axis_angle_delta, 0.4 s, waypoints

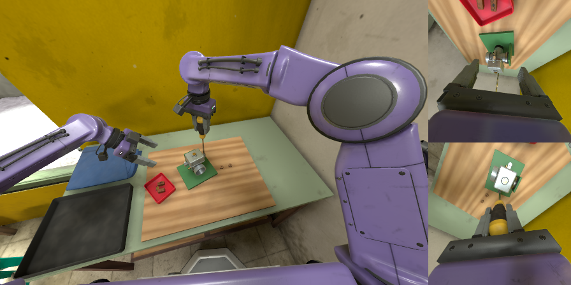R 534 14 280, 0 0 -100, 49 87 0, 30. L 488 211 198, 9 -64 -77, 99 14 0, 85. Base. Camera 130 -5 641, 67 -4 -74, -7 -100 0

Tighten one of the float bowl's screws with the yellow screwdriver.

right position: -0.1 0.2 0.1; rotation: 0.00 0.00 1.00 62.4; gripper: 0.0
left position: -0.1 0.0 0.0
base: 0.0 0.0 0.0
